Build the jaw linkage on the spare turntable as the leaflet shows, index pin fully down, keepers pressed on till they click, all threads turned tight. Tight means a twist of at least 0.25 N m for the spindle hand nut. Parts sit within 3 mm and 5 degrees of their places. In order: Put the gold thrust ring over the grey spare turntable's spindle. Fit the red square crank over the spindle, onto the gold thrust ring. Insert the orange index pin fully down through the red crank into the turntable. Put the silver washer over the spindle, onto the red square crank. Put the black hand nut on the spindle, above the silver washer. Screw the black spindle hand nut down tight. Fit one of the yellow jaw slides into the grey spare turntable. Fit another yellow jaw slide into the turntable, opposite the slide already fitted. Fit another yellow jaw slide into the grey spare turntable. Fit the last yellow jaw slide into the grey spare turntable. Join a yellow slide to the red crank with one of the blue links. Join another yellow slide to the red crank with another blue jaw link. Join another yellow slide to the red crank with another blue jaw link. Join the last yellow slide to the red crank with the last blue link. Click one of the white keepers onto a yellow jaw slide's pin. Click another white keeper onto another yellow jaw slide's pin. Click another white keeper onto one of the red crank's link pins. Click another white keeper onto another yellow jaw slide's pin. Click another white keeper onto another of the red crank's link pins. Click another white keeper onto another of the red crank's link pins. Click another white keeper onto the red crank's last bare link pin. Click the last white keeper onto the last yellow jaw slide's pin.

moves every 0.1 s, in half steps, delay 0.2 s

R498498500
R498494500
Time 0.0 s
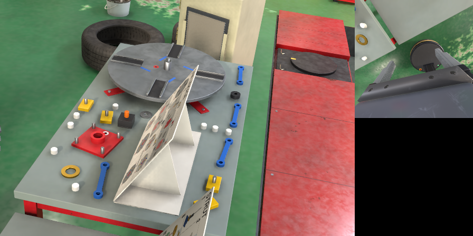C534 R400710484500600499463499407110e334600494

R498480498e500482500
R498464498e500464500
R500454500e500456500
R498458500e500458500
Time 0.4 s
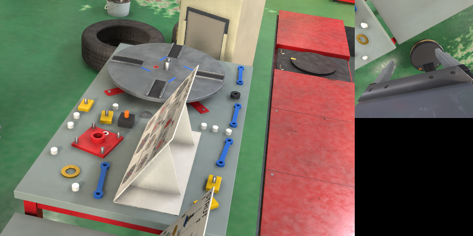C534 R399705484500600499463499407110e333597494

R498466500e504462500
R498482498e504478500
hold
hold
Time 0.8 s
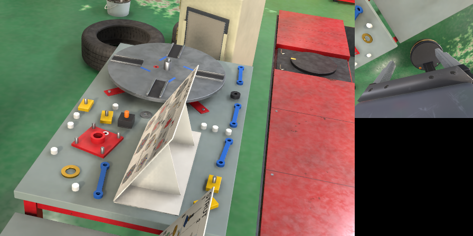C534 R400699484500600499463499407110e334589494

hold
hold
hold
B501502500
B502506501
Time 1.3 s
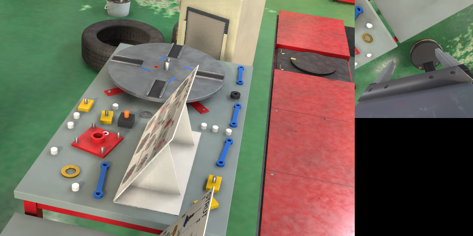C534 R399699484500600499463499407110e334589494

B504512502
B506517502
B508522503
B509528504
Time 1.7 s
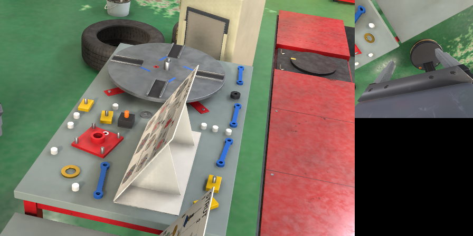C534 R403699488500600499464499407110e337589498

B510533504
B512538505
B514541506
B516545506
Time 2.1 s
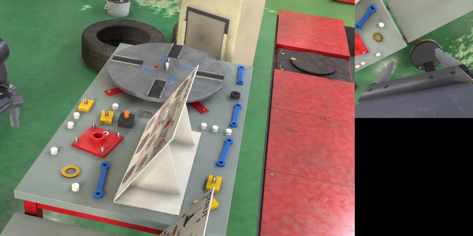C534 R412699501500600499465499406110e346589510

B517550506
B518554507
B519557508
B520560508
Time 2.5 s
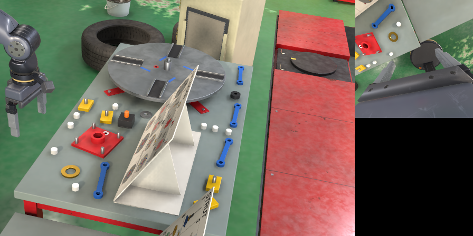C534 R426699521500600499467499406110e360589528

B521563508
B521566509
B522568509
B523569509
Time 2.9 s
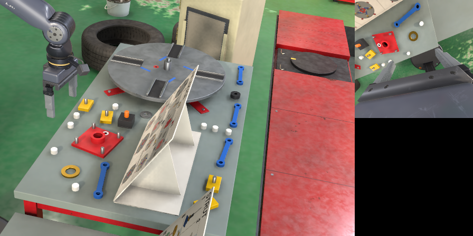C534 R444699546500600499469499405110e378589552

B523570509
B523571510
B524572510
R500500502 B523570509
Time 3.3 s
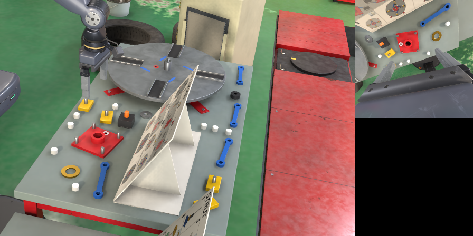C534 R463699576500600499472499404110e397589580

B523571509
B523570509
B523569509
B522566509
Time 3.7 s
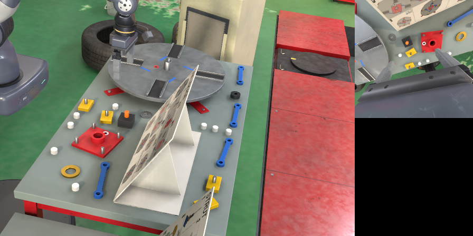C534 R481699606500600499474499403110e415589608

B521563509
B520561508
B519559508
B519556507
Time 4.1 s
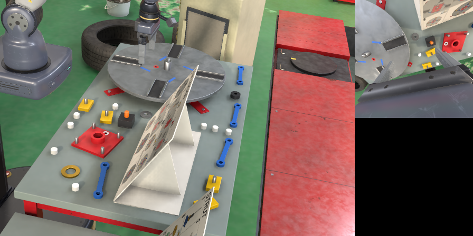C534 R497699634500600499477499403110e431589634

B518552507
B516548507
B515545506
B513539505
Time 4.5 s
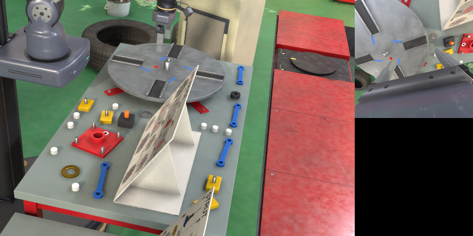C534 R510699657500600499479499402110e444589656

B512536505
B510531504
B509526503
B507521503
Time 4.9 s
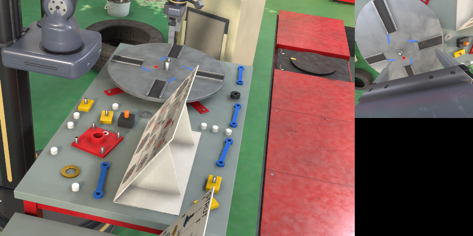C534 R518699673500600499481499402110e452589670

B505515502
B503510501
hold
hold
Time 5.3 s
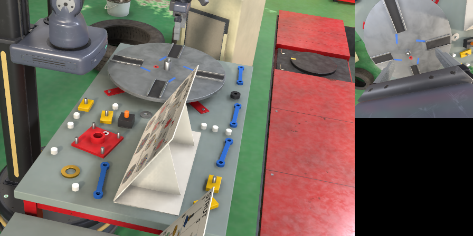C534 R522699680500600499481499402110e455589677

hold
hold
hold
E495500
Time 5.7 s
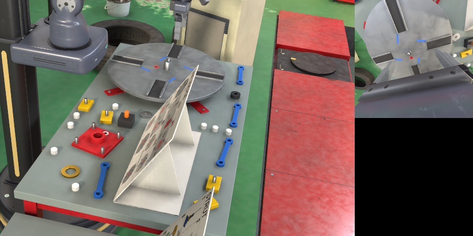C534 R522699680500600499481499402110e456589677

E476500
E445500
E411500
E384501
E370501
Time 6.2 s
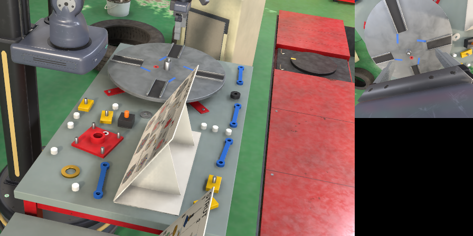C534 R522699680500600499481499402110e456589677

E372501
E388501
E418500
hold
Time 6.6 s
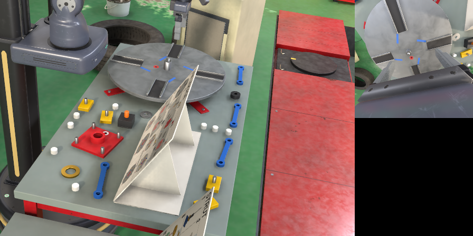C534 R522699680500600499481499402110e456589677

hold
hold
hold
hold
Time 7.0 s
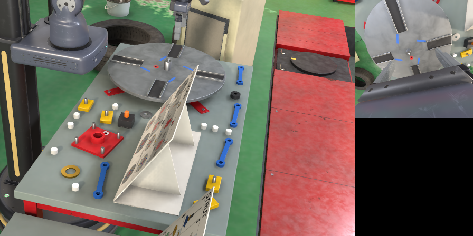C534 R522699680500600499481499402110e456589677

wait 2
R494496487500500500462
R487496469
R475506438
R463516414
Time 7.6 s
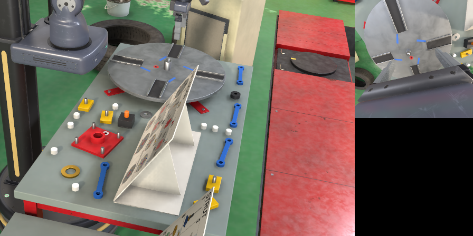C534 R521699678500600499481499402103e454589676

R452522397
R444522391
R438520388
R434518389
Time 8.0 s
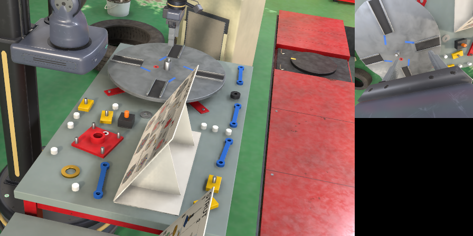C534 R513702660500600500481500402072e451588669

R431516391
R428512394
R425510393
R425512393
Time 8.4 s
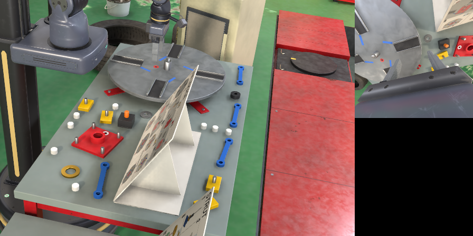C534 R499706637500600500481500402072e446587661

R425514393
R425514393497502500500
R427516392
R431518394498500501500
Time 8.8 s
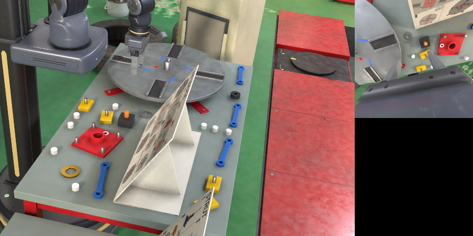C534 R483709614500600500481500402072e442588652

R432524393
R434528391
R435534390
R441538393
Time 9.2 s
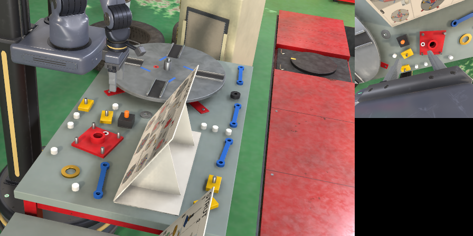C534 R468713591500600501481501402072e440593637

R445546392
R451550393
R455554392
R458558395
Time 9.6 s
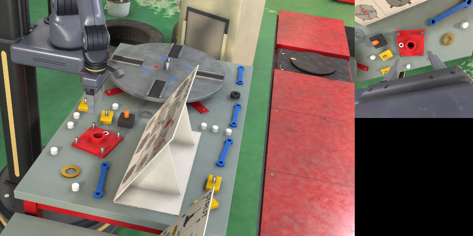C534 R455722569500600501481501402072e437603619

R463558401
R467554410
R476544429
R484534449
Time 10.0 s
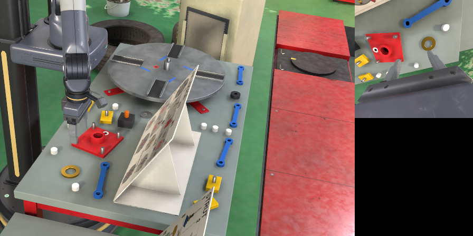C534 R447734547500600501481501402072e434619604

R493520469
R496512483
R498504491
hold
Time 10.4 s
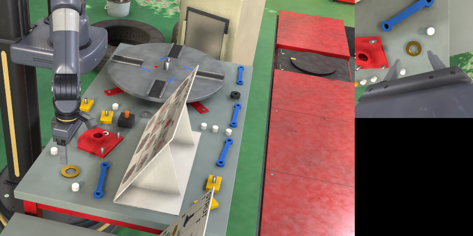C534 R443741537500600500481500402072e433627598

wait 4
R500498503
hold
hold
R501498502
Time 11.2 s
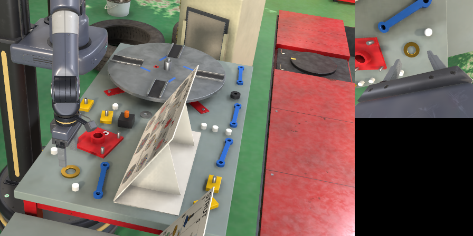C534 R443741536500600500481500402072e433627598

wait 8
R501510504
R501522507
R503540510
R503554510500502500500
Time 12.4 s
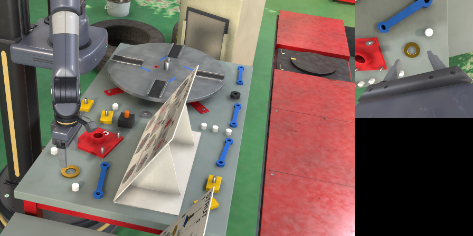C534 R443743537500600500481500402072e433628597

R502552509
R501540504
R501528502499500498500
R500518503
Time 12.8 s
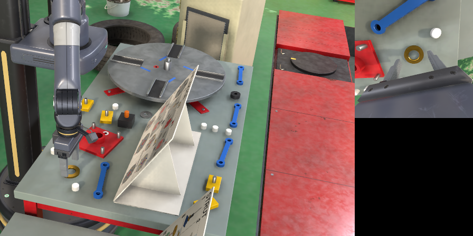C534 R444754538500600500480500402072e434634594

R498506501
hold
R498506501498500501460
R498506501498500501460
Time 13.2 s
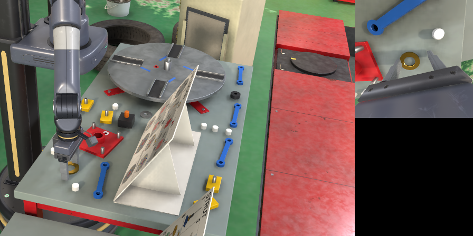C534 R444756538500600501480501402072e434635594

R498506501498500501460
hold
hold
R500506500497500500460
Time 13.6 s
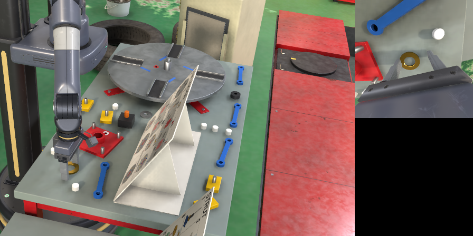C534 R444756538500600501479501402063e434636594

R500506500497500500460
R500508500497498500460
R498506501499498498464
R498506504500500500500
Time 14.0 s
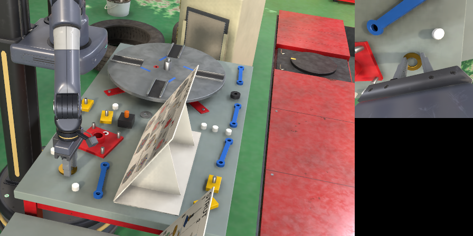C534 R444755537500600500480500402028e434636594

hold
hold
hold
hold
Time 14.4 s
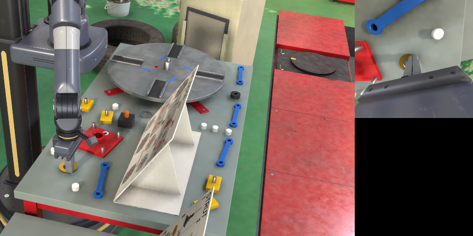C534 R444755538500600500480500402000e434635594

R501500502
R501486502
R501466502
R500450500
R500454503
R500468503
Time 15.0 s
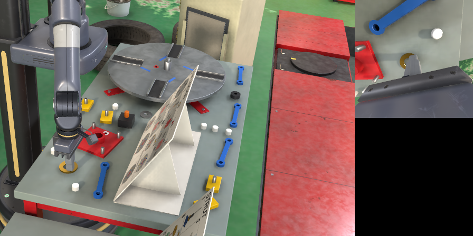C534 R444751538500600500480500402000e434631596

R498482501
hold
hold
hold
